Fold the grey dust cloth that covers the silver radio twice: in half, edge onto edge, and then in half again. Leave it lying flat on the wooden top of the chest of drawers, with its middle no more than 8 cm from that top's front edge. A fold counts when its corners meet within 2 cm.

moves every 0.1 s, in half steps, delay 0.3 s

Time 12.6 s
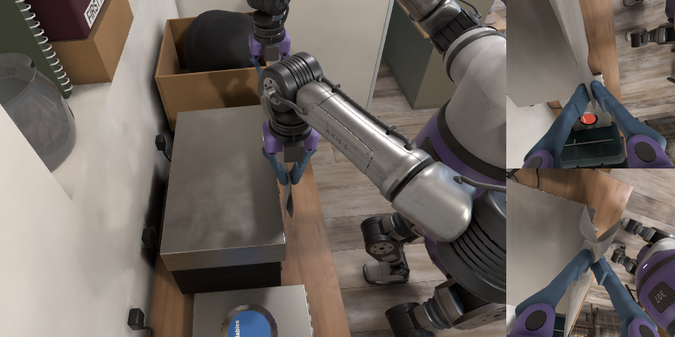C548 R510632439499600500600501508002e564572498 L516632364499600500600501508002e562586299

R576546561501502498500e546536579 L574544561
R575548559e544550578 L572546560500502500500
R571552557501502498500e547556573 L567554557
R557568553e538568563 L556568553501502498500
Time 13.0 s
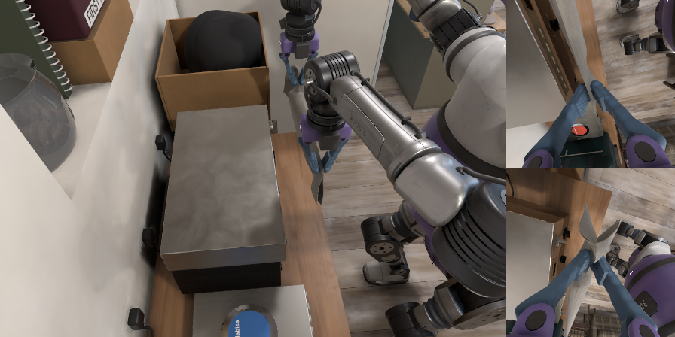C548 R527642452499600500600501507002e575577517 L532641377500600500600500507002e560587302

R545582546e530572552 L545582546
R536590542e526578546 L536590542
R533592540e528580541 L533592540
R533594540e533572534 L531592538
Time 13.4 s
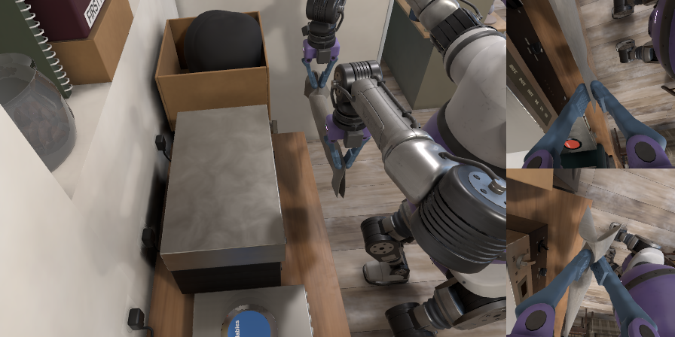C548 R541659465500600500600500506002e584591531 L546659390500600500600500506002e556590311

R530594535e534564528 L530594535
R522594525501500503500e522554519 L522596525501500503500
R511596516500500504500e508544508 L511596516500500504500
R499596506499500506500e495534502 L499594506501500507500
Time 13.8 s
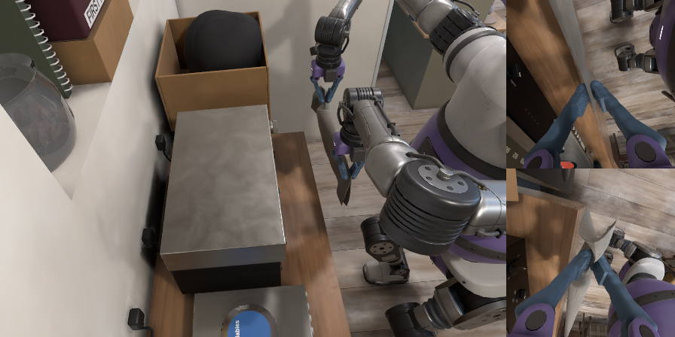C548 R548680474500600500600500506002e590608539 L553680399500600500600500505002e550599321

R488590501500500509500e484530497 L489590500500500509500
R466566498500500515500e477520492 L464568497500500515500
R441542496499500523500e474512489 L441544496499500522500
R427522497498500525500e474502489 L427524497499500523500
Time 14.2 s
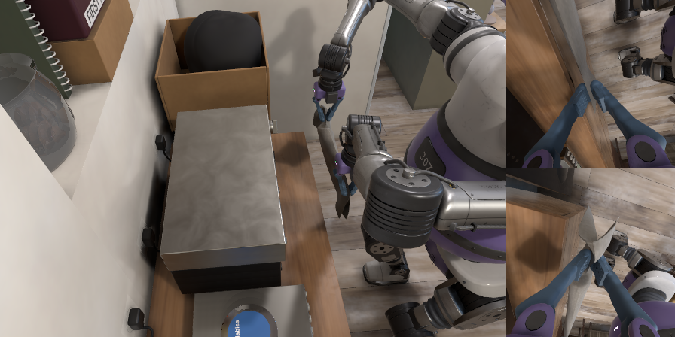C548 R547701475495600500600505506002e589616539 L551700400495600499600505506002e547609328

R425512496499500523500 L425512496499500523500
R429508497498500519500 L432508496500500520500
R435508498498500514500 L438508497500500515500
R440508498499502513500 L438506497499500513500e500500504
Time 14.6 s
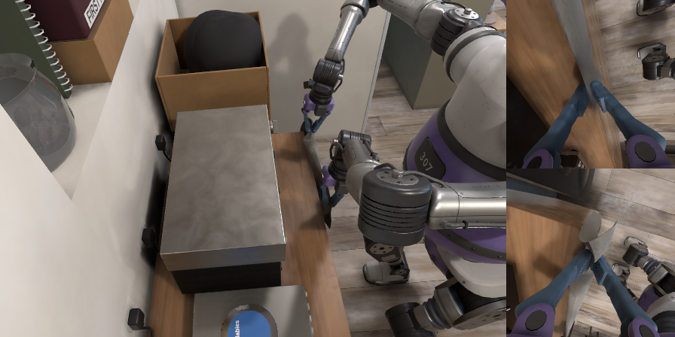C548 R531706474478597499597522506002e583617536 L536706399478598499597522505003e547611330

R443508497500500511500 L440508498500500511500e500504511
R443508497500500511500 L443510497500500511500e499506506
R447508496500500509500 L447508496500500509500
R469506497499500506500 L468504499499500506500
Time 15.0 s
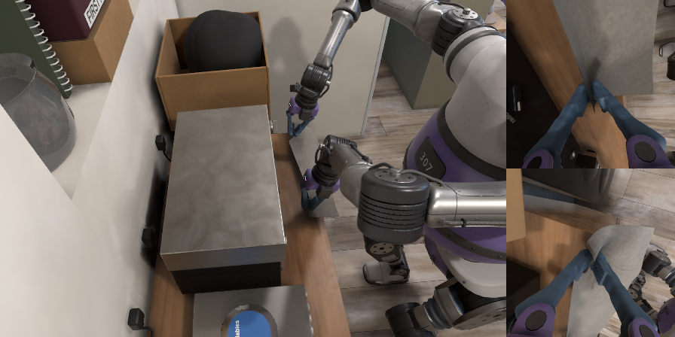C548 R520707473470595498595530506002e577619533 L524707398470595498595530505003e547612332

R489502500
L500502500
hold
hold
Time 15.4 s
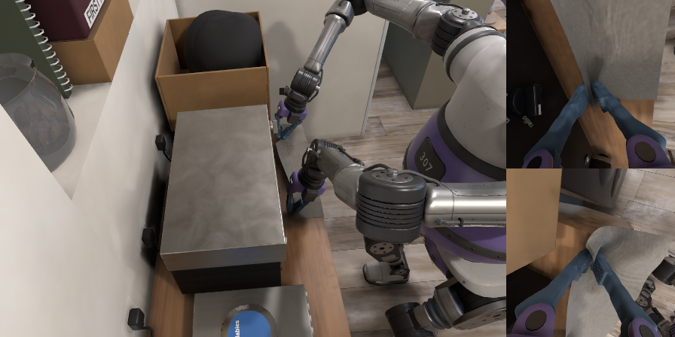C548 R512708473466594498594534505002e574620531 L517708398466594498594534505003e547613332

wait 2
R497498501501500503515 L496500498501500503515
R494496499499500506522 L494498499501500507521
R494490499499500506500 L494492499500500509500
R496484500499500506504e504492506 L496484500499500506508
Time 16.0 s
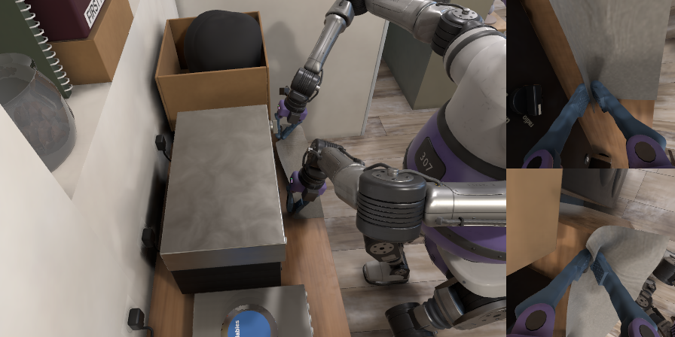C548 R512708473465594498593535505005e574620531 L516708398465594498594535505003e547613332

R496476500500500509500e510490507 L496476500499500506500
R502472501500498511504e518492510 L502470501499500506500
R530468502496492514500 L533460499501500498500
R555462504494486519507 L561448496500500489505
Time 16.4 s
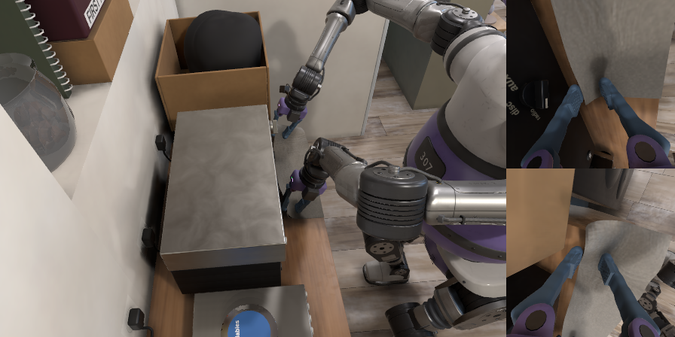C548 R511704473459591498591541506030e575618532 L515704398459591498591541505027e547611332

R555470515491482525500 L561442485499500487500
R537484525491480526508 L547444473499500487503e511456459
R521496531491478526500 L530448461501500487500e515458452
R513500534491478526508 L522450455501500487504
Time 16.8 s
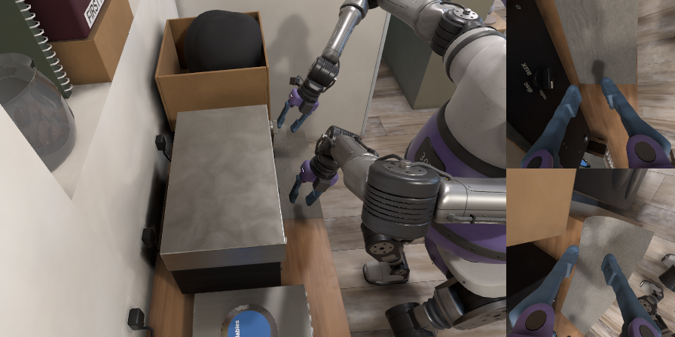C548 R521697475446583488582556513042e591619540 L526692396466594498594534505035e548604328

R509502539491478526500 L521450452499500487500
R508502541491478526508 L519450452499500488503
R508502541490478528500 L518450453500500489500
R510504537491480526508 L518450453500500489503
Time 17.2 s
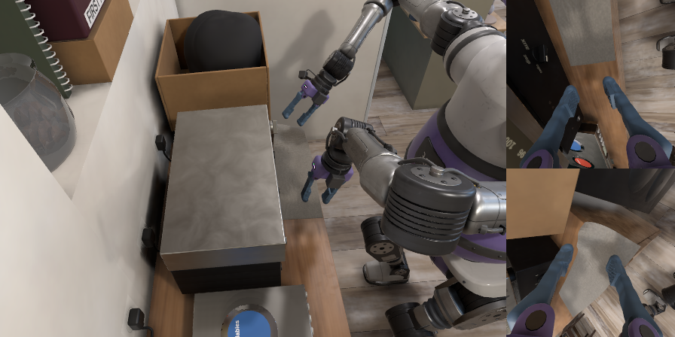C548 R523697482435571474568570520053e612622545 L531682387473596499596527505039e552595315

R510508528492482523500 L517456457500500491500
R506510516492482518500 L512464464499500493500e525478463
R504512511493484516507e504510500 L512466464499500493503
R503516512492484518500e475490502 L513458445500500491500
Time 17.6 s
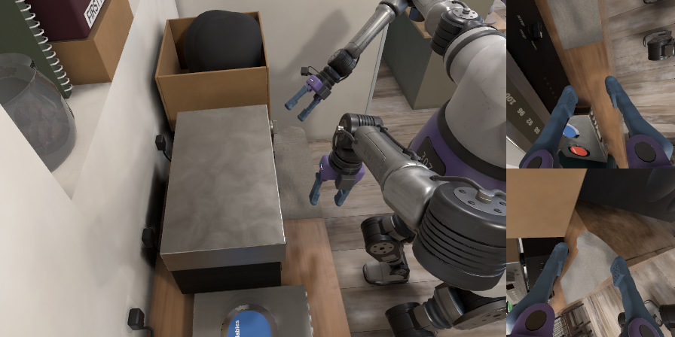C548 R525698490427553457548585524069e624625546 L536671376481598500598519505045e558590303

R496518514491482525507e447480501 L516446424500500489503
R496522509492482527500e428484499 L515442415500500489500
R496526505493482525507e415494494 L515442415500500489500
R497530501491482525500e412506488 L515442415499498488500
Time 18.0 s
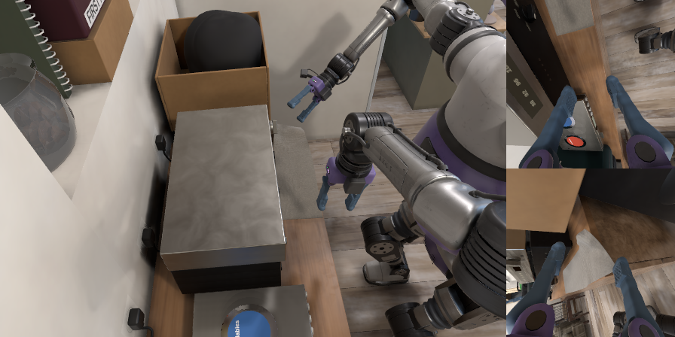C548 R526701493427541446534591524083e620624546 L539662365486599500599514505051e567587290

R496530498491480525506e412518481 L515442415499498488505
R496530498491480525500e423534477 L515442415499500488500
R496528498491482525500e442544477 L516444418499500488500
R500518500494488515500e470532485 L510464448500500491500
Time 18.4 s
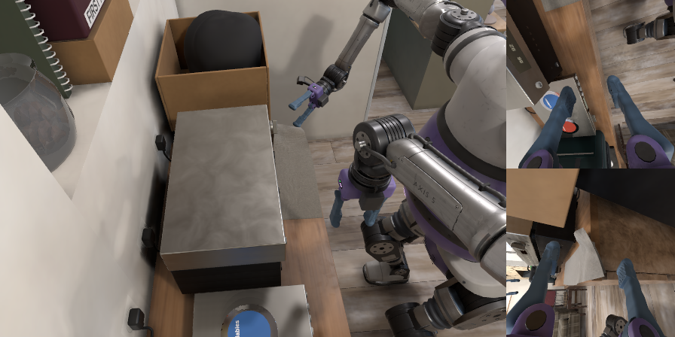C548 R525708494429523433512597521095e601625543 L542649346494600500600506506056e582587275

Re489510495 L502488481
R500500500
hold
hold
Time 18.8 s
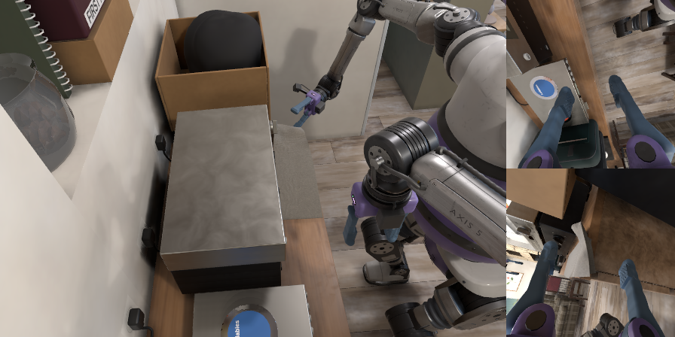C548 R525712493434512426499599517095e592631540 L545641334500600501600500506056e590588268

R500500500
R491502492
R472506470e490514493
R458508456500500500496e487524490
R458508456e485524489 L500500500
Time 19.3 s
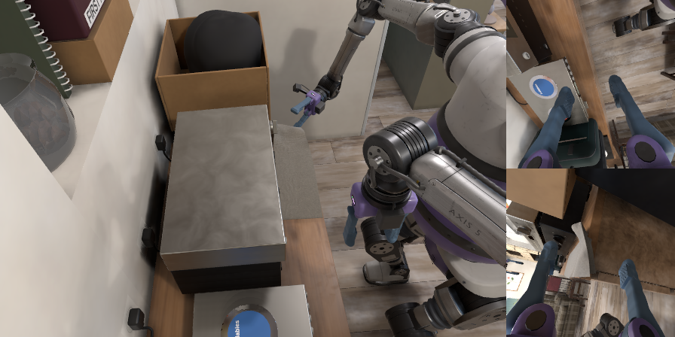C548 R524712493434512426499599517095e592632540 L545641334500600500600500506056e590588268

R469504467500500500465e492518492
R484498482
R495496496502502501460
R500494500500500500469
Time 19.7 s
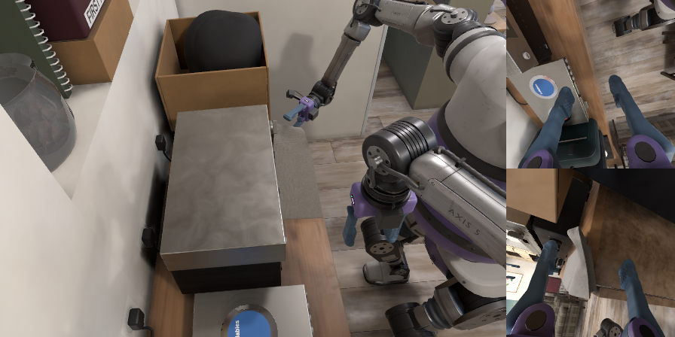C548 R516713484434512426499599517089e589637537 L545641334500600500600500506056e590588268

R500494500500500500460
R501494498500500500470
R501494498
hold
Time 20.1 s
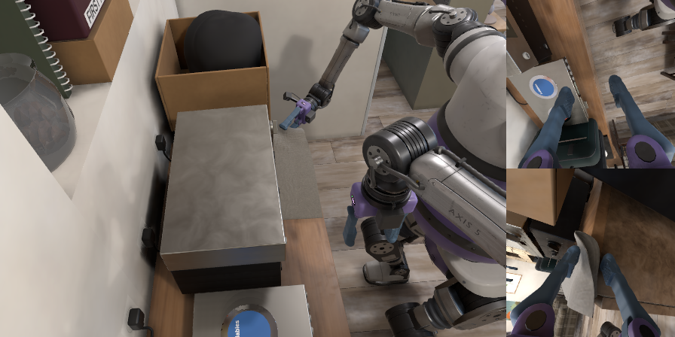C548 R515712483433512426499598517015e590636538 L545641334500600500600500506056e590588268

hold
hold
hold
hold
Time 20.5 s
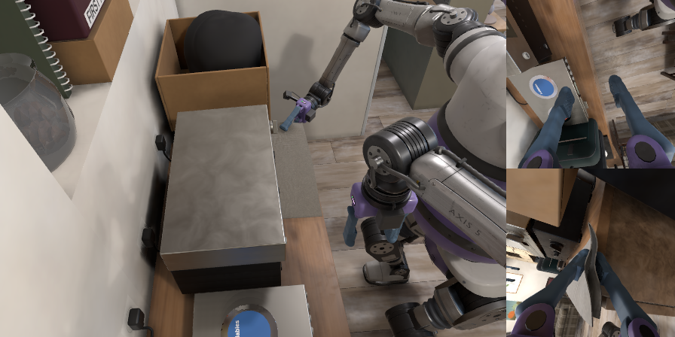C548 R515711482433512426499599517003e590636538 L545641334500600500600500506056e590588268

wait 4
Re510506502
Re522514505
Re522514505
Re520514504
Re524516504
hold
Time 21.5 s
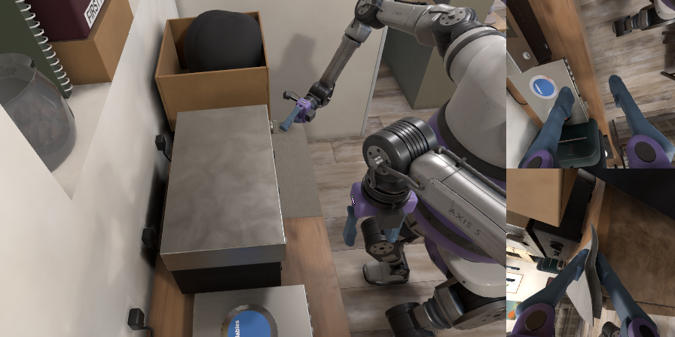C548 R515711482434512426499599517003e593638539 L545641334500600500600500506056e590588268

Re519514502
Re525518502
Re519514502
Re517514501
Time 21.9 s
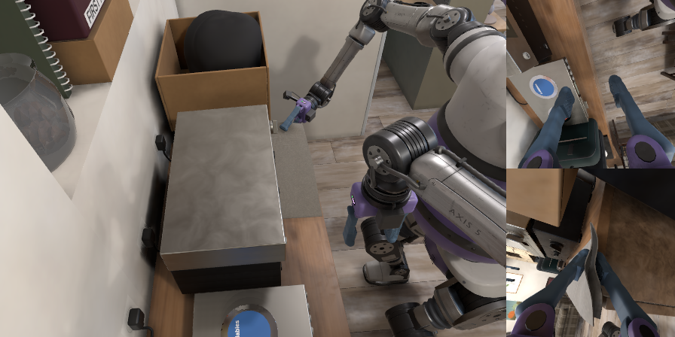C548 R515711482434512426499599517003e598641539 L545641334500600500600500506056e590588268

Re520516500
Re518516499
R501494498506500501500e518502504
R504474486522500501500e522472514
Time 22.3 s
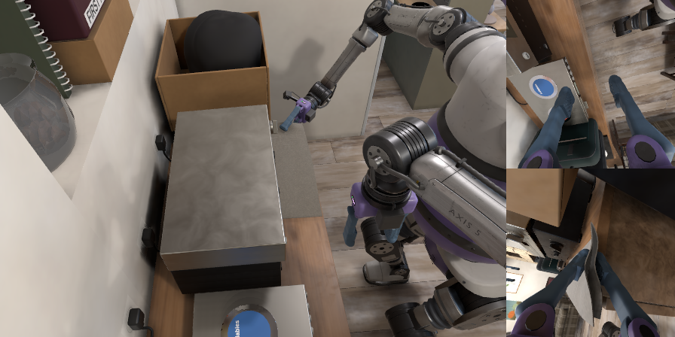C548 R515711482434512426499599517003e602644540 L545641334500600500600500506056e590588268

R504454476534500502500
R505442463536498503500
R506450466537500501500
R506456466536500503500
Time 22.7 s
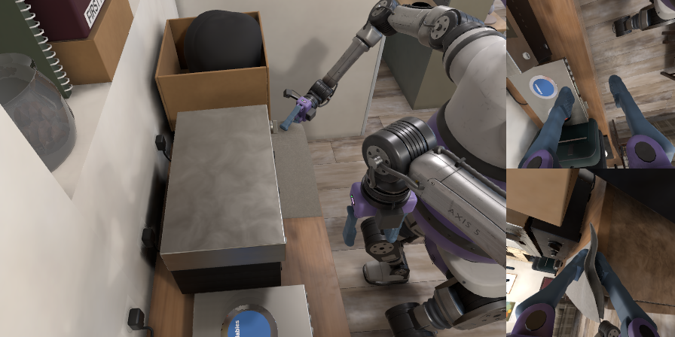C548 R515708481433520428499596528003e606639542 L544641335501600500600499506056e590588268

R506462466534500502500
R505470467528500501500
R505478469523498501500
R507482470522498501500
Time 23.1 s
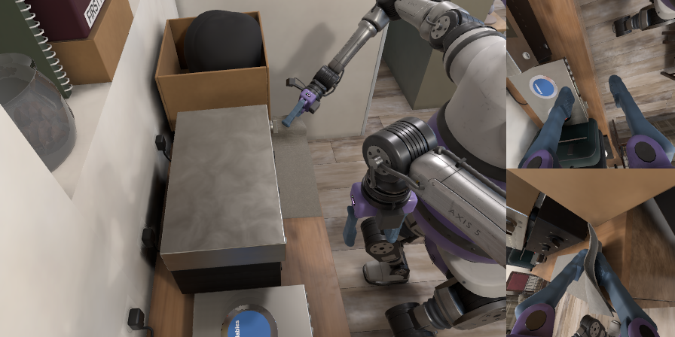C548 R517697473433538436497584553003e610630545 L544641334500600500600500506056e590588268

R504478465526500500500e512536497
R504472456534502502500e500548491
R505472450538502503500e484562482
R502474446538502503500
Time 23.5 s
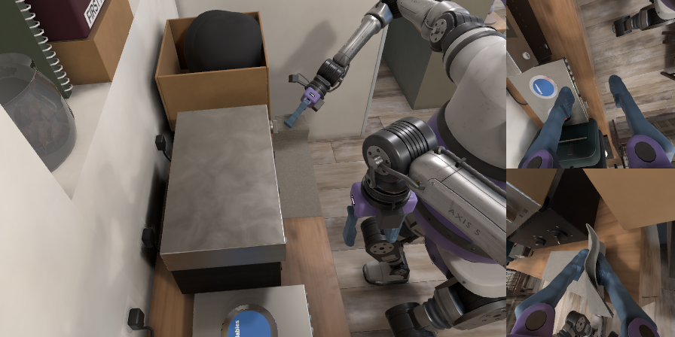C548 R518692466433549444496573569003e611634544 L545641334500600500600500506056e590588268

R503480443537500501500
R504484441537500501500
R504488441539500502500
R504490441539502502500
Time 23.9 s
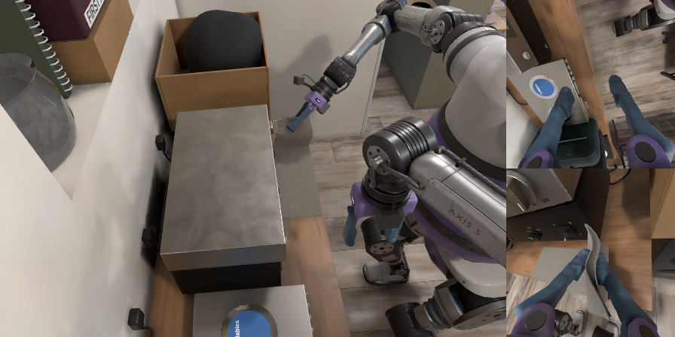C548 R519685453431562462495548588003e605650538 L545641334500600500600500506056e590588268

R504494441537502501500
R502500440537500501500e404534414
R503504443535500500500e389480434
R503506449532500501500e388446442
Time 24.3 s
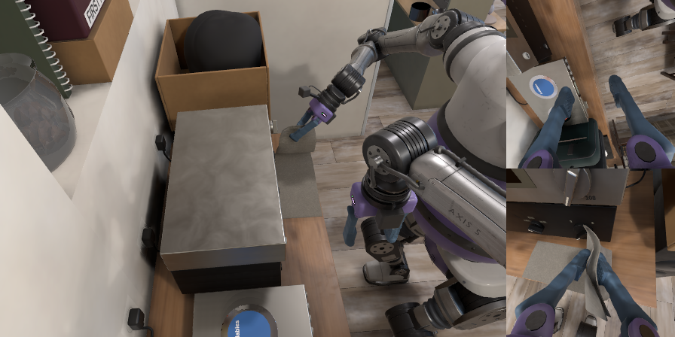C548 R520683439430569481494521598003e587667521 L545641334500600500600500506056e590588268

R502508451532500501500e399448432
R501512448535500500500e411462413
R502516446537500501500e427474403
R502522446537500501500e439476399
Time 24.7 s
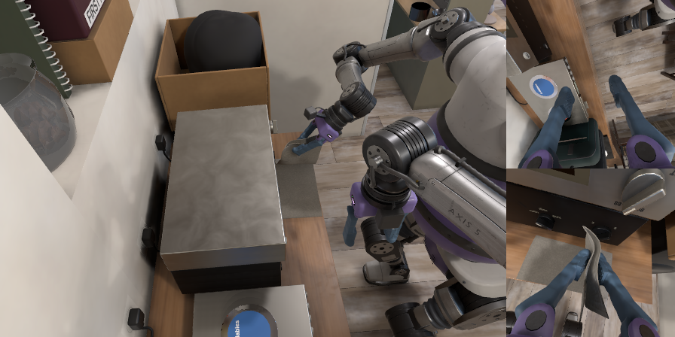C548 R521684428429570497494498600002e564660506 L545641334500600500600500506056e590588268

R501524448537500501500e446468400
R499526452537500501500e453460399
R500530456537500501500e464462403
R501534459537500501500e472458398
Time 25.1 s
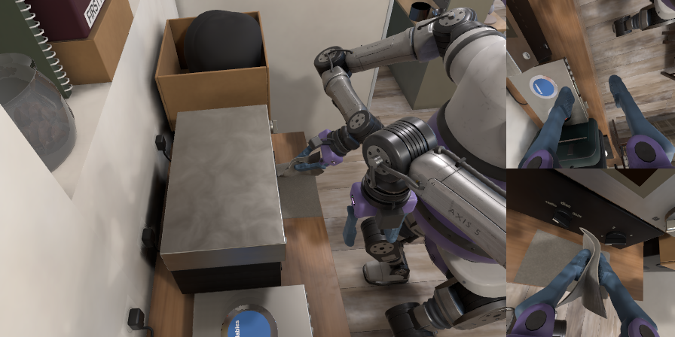C548 R521688415428566519495467594002e550654484 L545641334500600500600500506056e590588268

R499538462537500501500e479456397
R497540466537500501500e492466398
R498544471536500498500e505482404
R499546473536500498500e514490408
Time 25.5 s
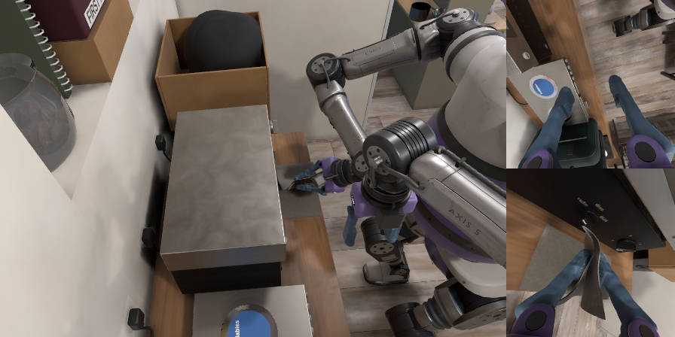C548 R521696406426556538496441581002e543645461 L545641334500600500600500506056e590588268

R500538480528500501500e517496422
R500518489513498501500
hold
hold
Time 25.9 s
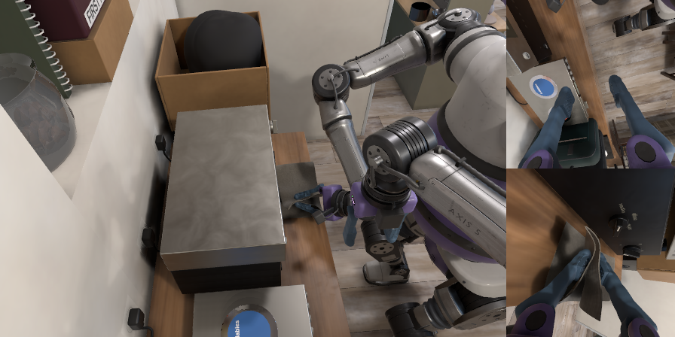C548 R520705401426545551497423564002e546642440 L545641334500600500600500506056e590588268

R500500500
hold
hold
hold
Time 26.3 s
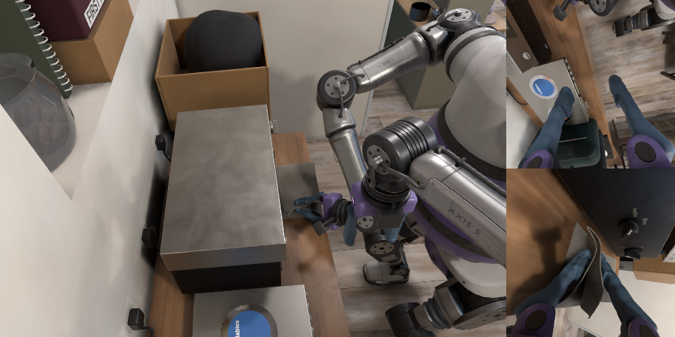C548 R520706400426544551496421562002e546642440 L545641334500600500600500506056e590588268

hold
R502496496500500500513
R501492492500500500519e500488489
R502492486498500499500e501482483
R503496479494502499500e503482479
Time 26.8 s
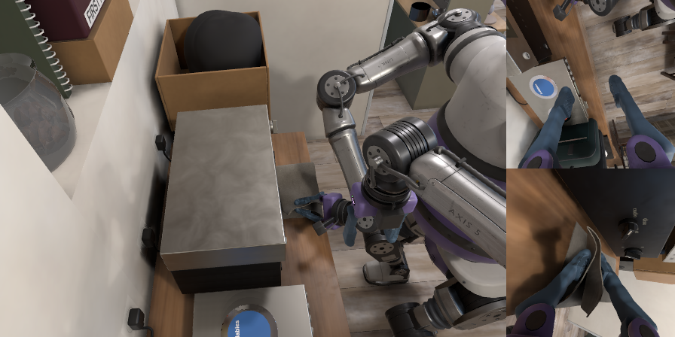C548 R520705400426544551496422562002e546642440 L545641334500600500600500506056e590588268

R506496466487502499500e504484476
R510496452483500499500e507488475
R513488451479500497500e504492486
R513478460475502493505
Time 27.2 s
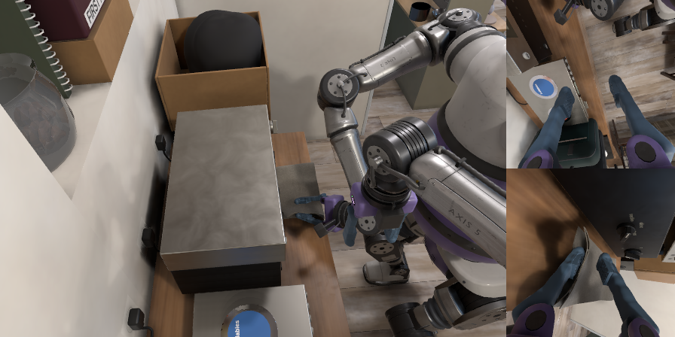C548 R521704394427547549496425566022e547638435 L545641334500600500600500506056e590588268

R515464487475506487500e484474526
R518448510475508482508e475446542
R519442517476510481500e475426546
R520440520477510479504e481418544
